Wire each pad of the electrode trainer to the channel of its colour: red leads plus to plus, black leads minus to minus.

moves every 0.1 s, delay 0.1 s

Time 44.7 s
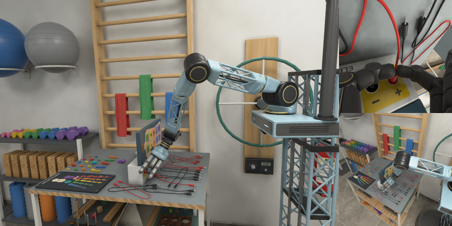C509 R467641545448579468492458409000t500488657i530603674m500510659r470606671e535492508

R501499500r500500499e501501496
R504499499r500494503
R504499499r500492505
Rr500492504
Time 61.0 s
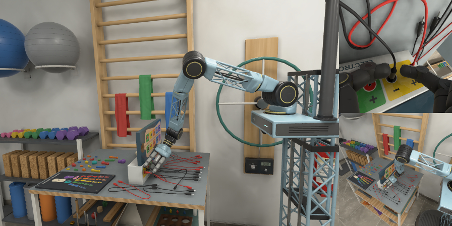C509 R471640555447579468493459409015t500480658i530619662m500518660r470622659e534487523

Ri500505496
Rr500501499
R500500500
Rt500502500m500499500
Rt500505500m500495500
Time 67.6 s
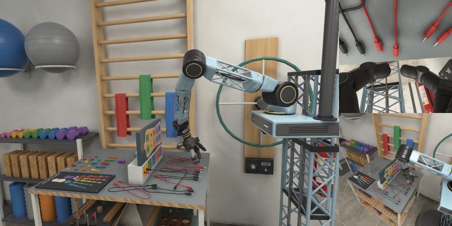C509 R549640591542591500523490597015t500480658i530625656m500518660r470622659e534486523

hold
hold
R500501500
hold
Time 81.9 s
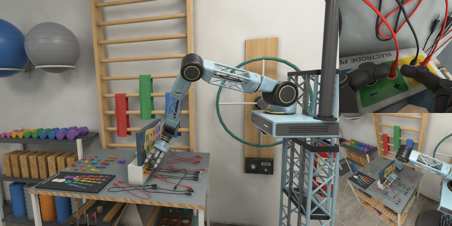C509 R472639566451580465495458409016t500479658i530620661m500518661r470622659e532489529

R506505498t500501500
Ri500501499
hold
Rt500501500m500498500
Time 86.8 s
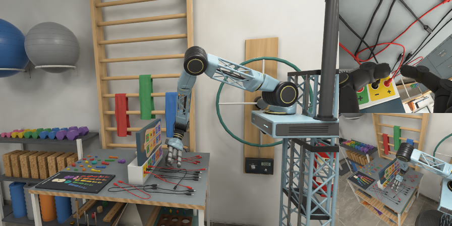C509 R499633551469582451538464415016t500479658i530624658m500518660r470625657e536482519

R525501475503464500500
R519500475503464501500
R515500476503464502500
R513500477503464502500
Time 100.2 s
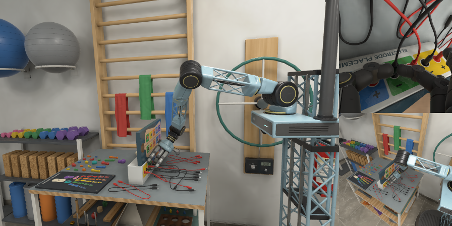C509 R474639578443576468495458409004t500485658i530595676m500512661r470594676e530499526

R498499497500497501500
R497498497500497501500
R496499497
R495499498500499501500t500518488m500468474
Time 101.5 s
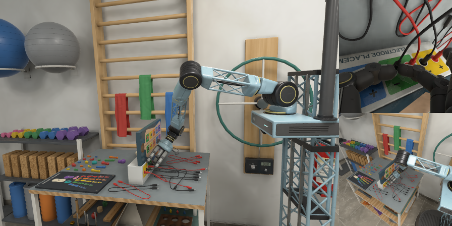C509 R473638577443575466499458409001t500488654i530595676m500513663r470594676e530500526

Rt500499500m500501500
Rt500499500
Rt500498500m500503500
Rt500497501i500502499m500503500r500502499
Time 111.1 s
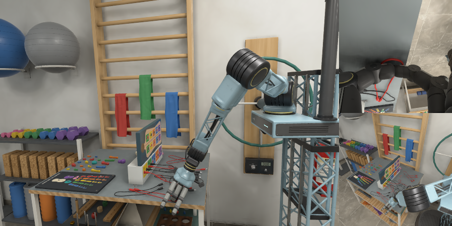C509 R504654496454589498477486404000t500488657i530601674m500504658r470599675e573498444

R530501493i500498501
R530501493
R531501493
R531501493i500499500
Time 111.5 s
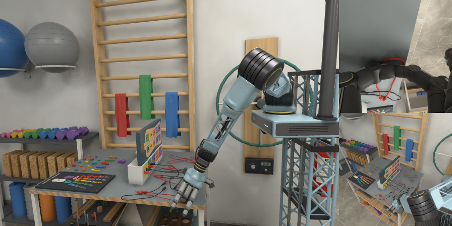C509 R517654493454589498477486404000t500488657i530598675m500504658r470599675e584499435

R528501493i500499500
R515498496i500498500
R501493500i500497501
R494483502e500482506
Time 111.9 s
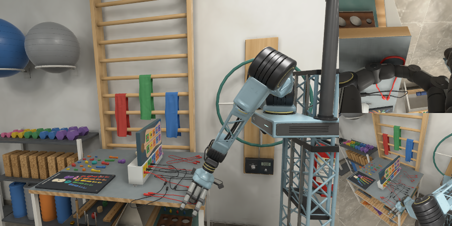C509 R524653491454589498477486404000t500488657i530596675m500504658r470599675e589499432

R495474502e502473508
R499467500
R499466500
R499478500t500514490i500492503m500478483r500496502
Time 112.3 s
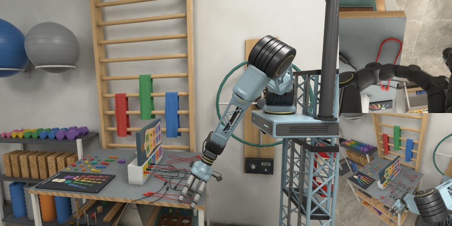C509 R523641491454589498477486404000t500488657i530595676m500504658r470599675e591485436

R500491501t500511493i500491504m500483488r500493503
Rt500507495i500491503m500488492r500491504
Rt500503497i500491503m500494495r500491504
Rt500499499i500491503m500500499r500491503
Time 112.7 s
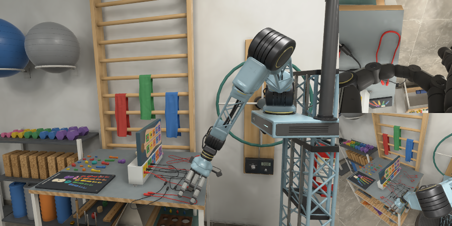C509 R523639492454589498477486404000t500487657i530585680m500505659r470591679e591482437

Rt500497500i500504499m500503500r500501499
Ri500513495r500507496
R500500505499496499500t500497500i500518493m500505501r500514493
R502500513497491498500t500494501i500522490m500509502r500517491e480502511
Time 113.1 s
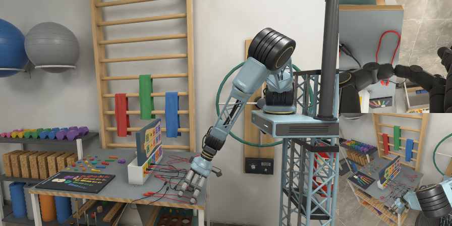C509 R523639492454589497479486403000t500485657i530592677m500508659r470594677e590482438

R502500525495484495500t500493501i500522488m500512502r500528483e466508519
R504500533493478493500i500517490m500510501r500524484e452510530
R505500538493474491500i500515489m500505500r500518487e443510541
R506500542493472490500t500499500i500513490e440510549
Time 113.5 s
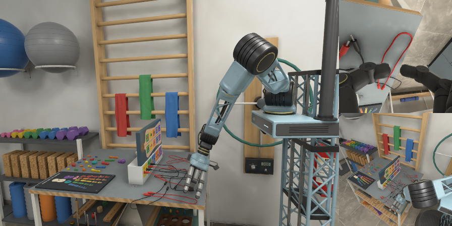C509 R524639503465591479504479402018t500479658i530615665m500520660r470620661e574486448

R506500544494470489500i500510492e443513551
R507500548495467489500e448518550
R507500550496465488500m500499500e455522546
R508500552497465489500t500501501e462525540
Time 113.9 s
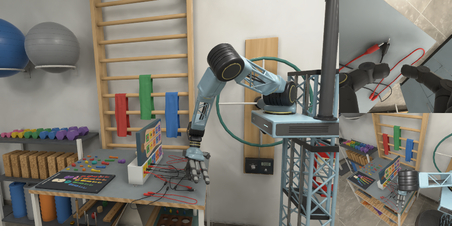C509 R528639520492592463542469415018t500478657i530624657m500520660r470625657e554492467

R507500552499465490500e469527533
R507500552501465492500m500499500e476527526
R507500552501464493500t500501500e481526521
R507500552502465495500e485524517
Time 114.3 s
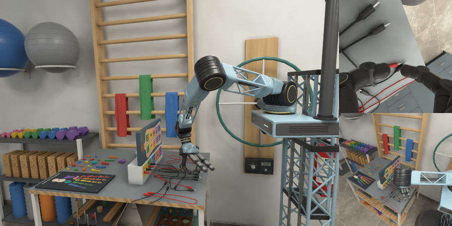C509 R531638540520591465573462444016t500479658i530624657m500518660r470625657e543502478

R507500552502465498500e488522514
R507500552501466500500
R508501552500467502500
R507500552499467504500
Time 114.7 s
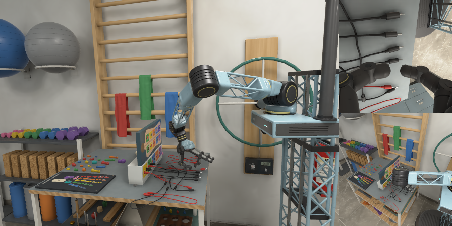C509 R535639561534591478591462483016t500479658i530624657m500518660r470625657e538509486

R507500552497468505500e490503521
R507500551496469505500e489502526
R507500551494469505500e488500532
R506500550492469505500e487496541
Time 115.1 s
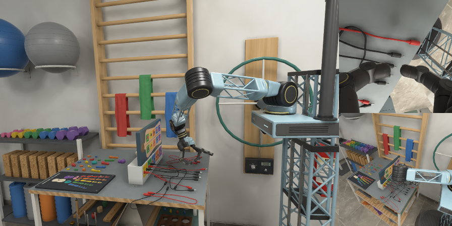C509 R538639582535593487591469526016t500479658i530624657m500518660r470625657e534509497

R507500550490470504500e487496546
R506500549488471503500e488497549
R506501547488472502500e490499550
R506503543488474501500e492502545
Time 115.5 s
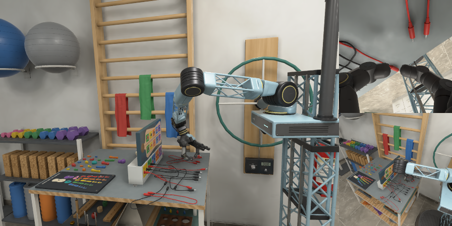C509 R540639601536592487573481565016t500479658i530624657m500518660r470625657e529508517

R505504536490478500500
R503504525493485499500
R502503514496491499500
hold
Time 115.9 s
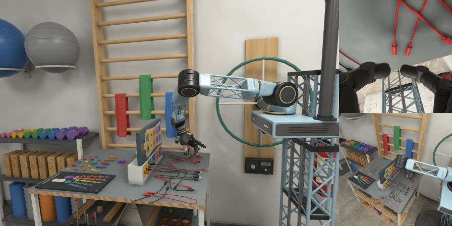C509 R542640612540591485557489582016t500479658i530624657m500518660r470625657e528510528

R500500501
R500500500
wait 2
R497503502499500499500
R494507504498500497500
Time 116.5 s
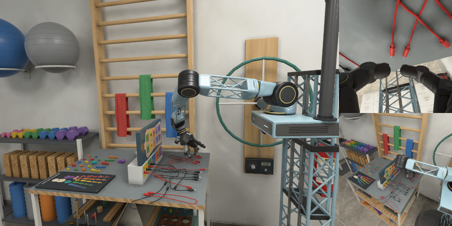C509 R542640613540590485555489583016t500479658i530624657m500518660r470625657e527511530

R492515506497501496500
R491523505497501496500
R494526504498501497500
R497523502
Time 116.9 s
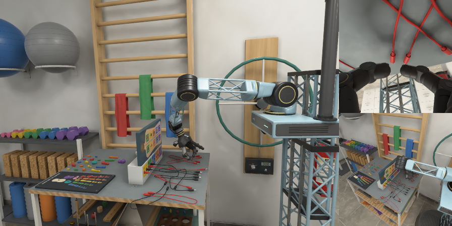C509 R539646614544588482555489583016t500479658i530624657m500518660r470625657e526518535

R501516500
R504510497
R506505496i500502498
R508503494
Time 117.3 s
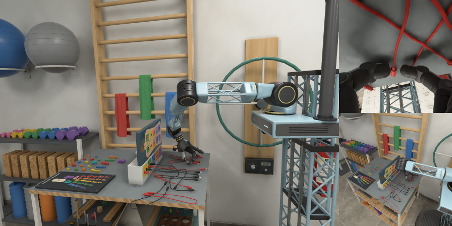C509 R539653614545587481555489583016t500479658i530626656m500518660r470625657e526523536

R508502495
R507502496i500499500
R504502497
Ri500501499
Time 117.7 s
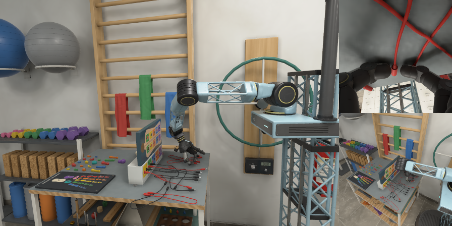C509 R542654613545587481555489583014t500481657i530624657m500518660r470625657e526522536

Rt500498502i500505496
Ri500505496
Rt500497503i500503497
hold
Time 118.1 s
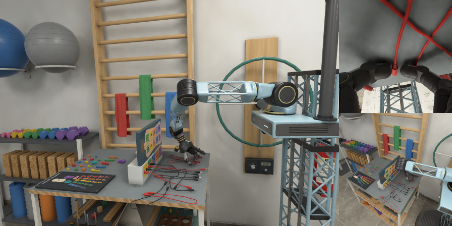C509 R542654612545587481556490582014t500481656i530625657m500518660r470625657e526522536

hold
R502501499t500496503i500503497
R503500499
R503501498t500496504
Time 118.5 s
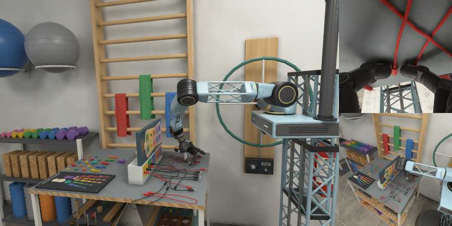C509 R542654612545587481556490582014t500481657i530622659m500518660r470625657e526522536

R502502499
R501503499
Rt500501501i500502498m500497500
Rt500504500m500495500
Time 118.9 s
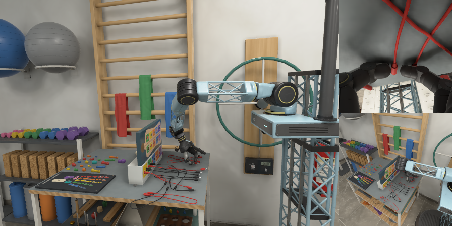C509 R542653612545587481556490582015t500480658i530622659m500518660r470625657e526522536

Rt500504500m500495500
Rt500504500i500503497m500495500
Rm500495500
Rt500499501m500499500
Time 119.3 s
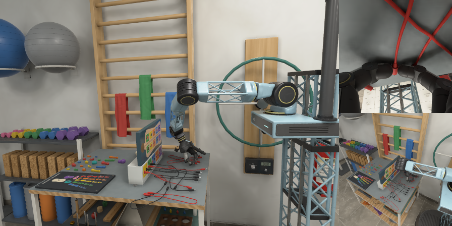C509 R542654612545587481555490583006t500484657i530621660m500513660r470625657e526522535

Rt500499500i500503498m500498498r500499501
Rt500501499i500499501m500496497r500495504
R502501500i500495504r500492507
R502497500t500502500i500492506r500492507e500501496
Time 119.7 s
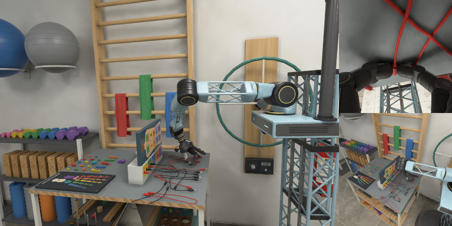C509 R542654612545587481555490583005t500483657i530622659m500512660r470623658e526522535

R501492500i500492506r500492506
R500489500i500492506m500498500
R500489500i500494504r500498502
Rr500498501
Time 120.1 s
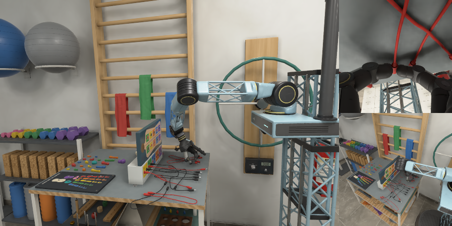C509 R543651612545587481555489583005t500483657i530614666m500511659r470613666e526521534

Ri500499500m500497499
Ri500499500r500499500
Ri500500499r500498501
hold
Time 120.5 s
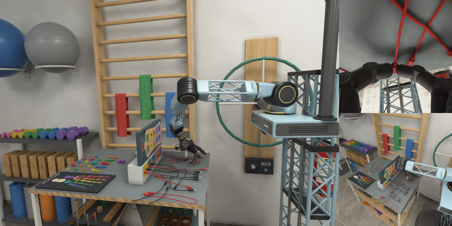C509 R543650612545587481555489583005t500484657i530610668m500511660r470611667e526520534

hold
hold
hold
hold
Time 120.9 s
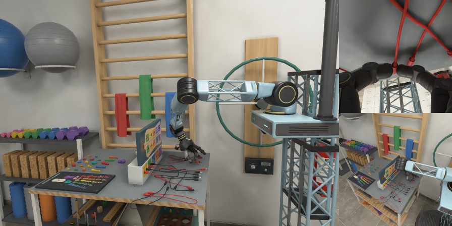C509 R543650612545587481555489583005t500484657i530609668m500511660r470610668e526520534

hold
R500491500t500503499i500502500m500496498r500501499
R500482499500502500500t500505497i500500501m500492496r500499500
R499473496500508499500t500508496i500496503m500488494r500495503
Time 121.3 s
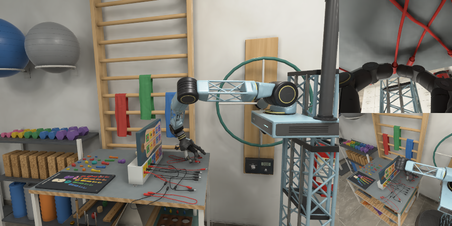C509 R543649612545587481555489583005t500484658i530610667m500511660r470610668e526519534

R499471493501515498500i500492505m500487493r500493504
R495478490502524497500t500509495i500492505m500486492r500493504
R491488487502532497500t500511494i500492505m500483490r500492504e500497510
R486496485501536496500t500512492i500493503m500481488r500493504
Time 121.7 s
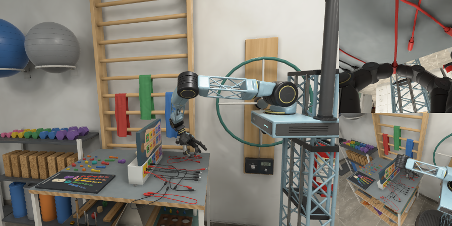C509 R542638609542587474570487570004t500484658i530605671m500511660r470604671e527512533

R482497486500538496500t500513492i500496502m500480487r500494503
R478498486500538496500t500514491m500479486r500497502
R475498487500538496500t500515491m500478486r500500501
R472498487499538495500m500477485r500502499e501496512
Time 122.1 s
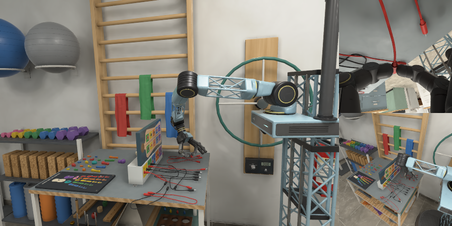C509 R533637603527585455596480520004t500484658i530599674m500511661r470597675e527511540

R472497487498538496500t500515490e501496511
R472497488498538496500t500516490m500476484
R471497488497538497500
R470498487497538497500t500517489i500499500m500475483r500499501
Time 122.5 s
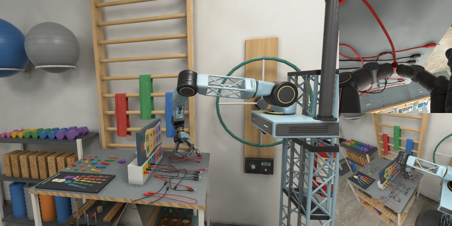C509 R523636598509584446594474476004t500484658i530599675m500511661r470599674e527510543

R470498487496538497500i500498500m500474482
R471497488496538497500e503484498
R471498488496538498500t500518488i500498501m500472481r500497501e503484493
R471497487496538499500e503483488
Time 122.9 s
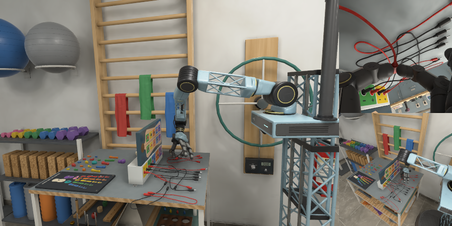C509 R509635592481581445563467430004t500484658i530597675m500511661r470598675e529502543

R471498487496538499500
R470501488496538500500
R470507489496537500500
R471513491497530501500
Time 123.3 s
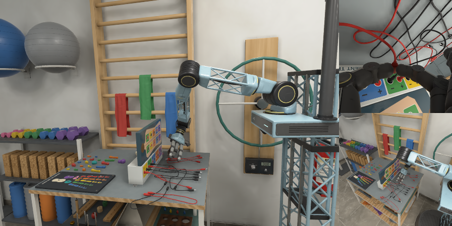C509 R498634588458579455525462411003t500484659i530596676m500511661r470596676e530497539

R472516494498522501500t500518487i500499501m500473480r500499501
R477515498499514501500
R484511501
R492505501500503501500
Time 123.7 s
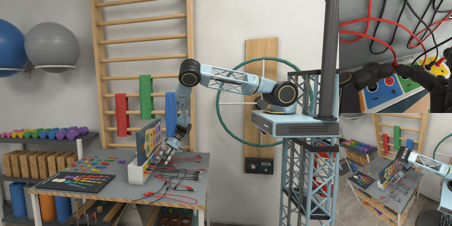C509 R485640586444577468493458410004t500484659i530595676m500511661r470595676e530497535

Rt500517488i500499500m500474482r500499500
Rt500514490i500498500m500479486r500497501
Rt500510493i500497501m500484490r500495502
Rt500509494i500497501m500486492r500498501
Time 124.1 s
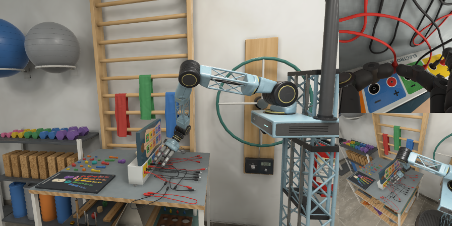C509 R484641586443577469492458410004t500484659i530594677m500511661r470594677e530497536

R497498503i500499500r500500499e500501498
R493493506501499500500i500501500r500502499
R489492508
R489494506
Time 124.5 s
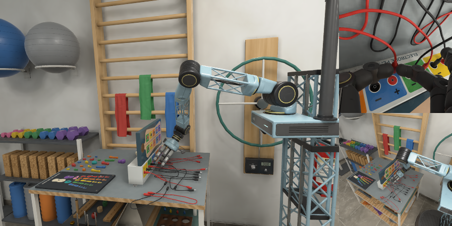C509 R483640587444577469493458409004t500484659i530592677m500511662r470592677e530498535

R491498503
R493500501i500501499r500501500
R496501500
hold
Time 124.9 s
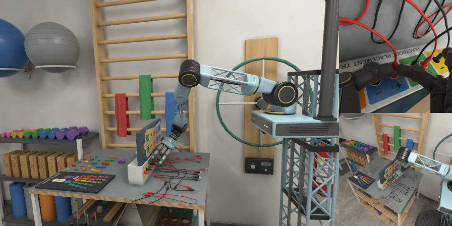C509 R479638589444577469493459409004t500484659i530593677m500511662r470593677e530497536

hold
hold
R497500499499500501500
R495501499499499501500
R494501500
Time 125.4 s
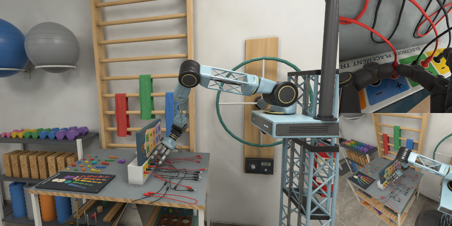C509 R478639589443576469493458409004t500484659i530594676m500511662r470594677e530498537

R496500500
R497499500
Rt500511493m500483489
Rt500512492m500481487
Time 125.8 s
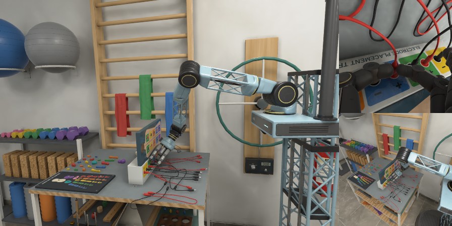C509 R477639589443576468494458409004t500484658i530594676m500511662r470594677e530498537

Rt500514491m500478485
Rt500516489m500476483
Rt500518487m500472479
hold
R498500500
R498500500500500501500
R498500500500499501500
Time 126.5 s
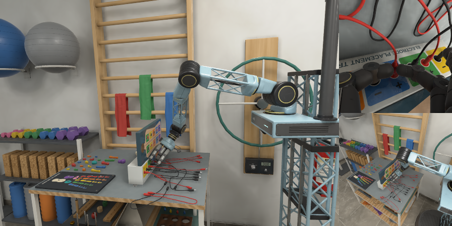C509 R477639589443576468494458409004t500485658i530594676m500511662r470594677e530498537

R497499498500498501500
R497499498500497502500
R497498497501497502500
R497499497
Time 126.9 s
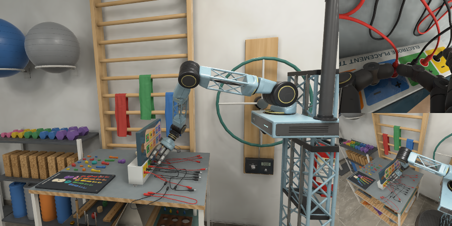C509 R476639589443575467498458409003t500485658i530594676m500512662r470594677e529499538

R496499497
R495500498t500516489m500471477
R495500499
R495500499
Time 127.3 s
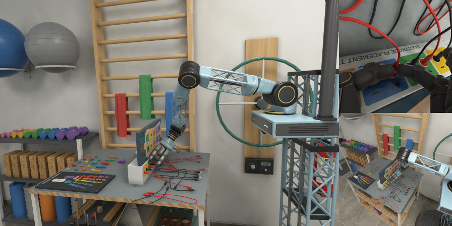C509 R476639589443575467498459409003t500486656i530594676m500512663r470594677e529499537

hold
Rt500516491
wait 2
R495499499t500517490m500467473
R493499499m500467472
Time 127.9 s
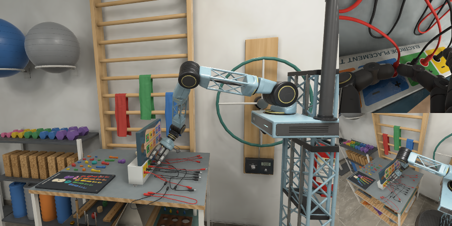C509 R475639589443575467498459409003t500486656i530594676m500512663r470594677e529499538

R495500499
R498500498t500513493m500473480
Rt500505498m500490494
Rt500499500m500501500
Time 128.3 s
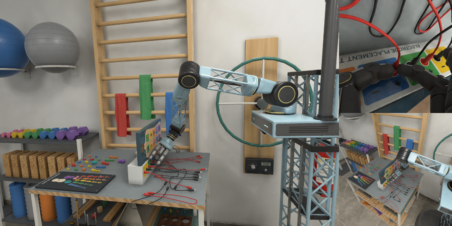C509 R475639589443575467499459409003t500486656i530594676m500512663r470595677e529499538

hold
Rt500499500
R498501499499500500500t500499500m500502500
Rt500497500m500504500
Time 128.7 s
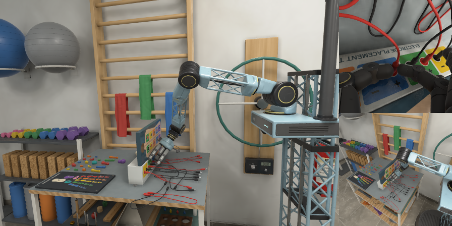C509 R475638589443575466499459409006t500484657i530594676m500513663r470594677e529499538

R499500499t500493500i500510495m500508499r500507497
Rt500493501i500517491m500506498r500521488
Rt500496501i500517491m500502498r500522487
R502501499500501498500t500500501i500516490r500521485
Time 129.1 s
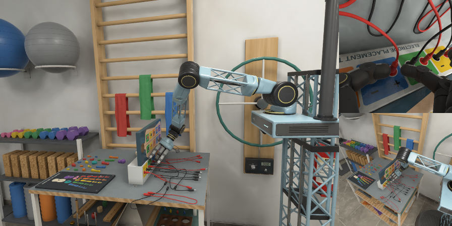C509 R474638588443574466499458409017t500479657i530606671m500519661r470606671e529499538

R510504496500502495500t500502501i500515489r500514489
R516506494500503492500i500512491e500500488
R513506495500503494500m500499499r500505496
R505505498i500503497
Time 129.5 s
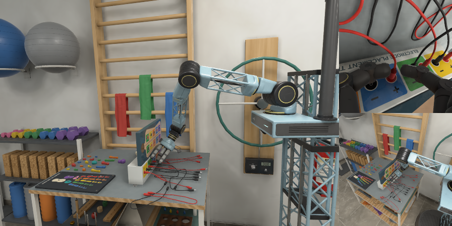C509 R479640587447579468493458409015t500480658i530624658m500518661r470624658e529499534

Ri500501499
Ri500502498
Ri500504496
Rt500503500i500503497m500497500
